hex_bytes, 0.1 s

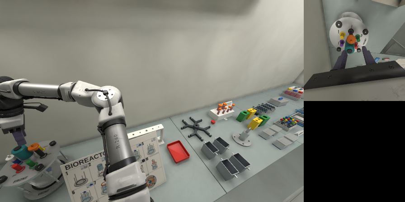R -544 367 264, -17 97 -19, 73 -1 -69, 46. Base. Camera 700, 0 56 83, 100 0 0

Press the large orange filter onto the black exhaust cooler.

7808D37A78067FB802376800800800
